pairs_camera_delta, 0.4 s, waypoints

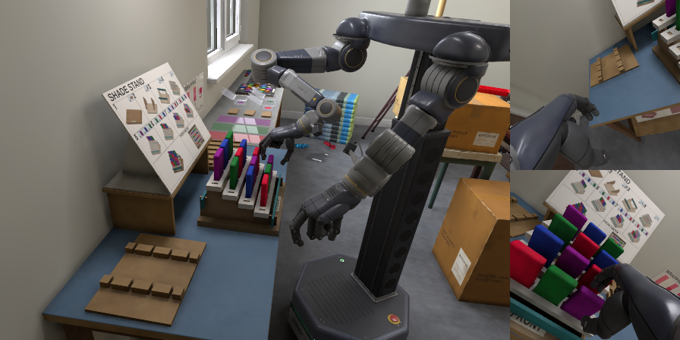R 63 -39 1115, -28 83 48, -95 -31 -2, 50, tips 15 14 124, 23 79 125, 7 79 125, -10 40 66, -21 39 60. L 132 145 721, -5 88 47, 98 -5 18, 58, tips 15 -10 124, 24 -84 126, 7 -83 126, -10 -40 66, -21 -39 60. Base. Camera 644, 5 -88 -47

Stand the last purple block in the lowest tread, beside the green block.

R: position x=-26 y=-52 z=-27 rotation rx=+1.2 ry=-4.8 rz=-1.9 thumb thumb_x=+0 thumb_y=+1 thumb_z=+0 index index_x=+0 index_y=+0 index_z=+0 middle middle_x=+0 middle_y=+0 middle_z=+0 ring ring_x=+0 ring_y=+0 ring_z=+0 little little_x=+0 little_y=+0 little_z=+0 | L: position x=+0 y=+0 z=+0 grip=+1 thumb thumb_x=+0 thumb_y=+0 thumb_z=+0 index index_x=+0 index_y=+0 index_z=+0 middle middle_x=+0 middle_y=+0 middle_z=+0 ring ring_x=+0 ring_y=+0 ring_z=+0 little little_x=+1 little_y=+0 little_z=+0 | base forward=+0 left=+0 turn_left=+0.0
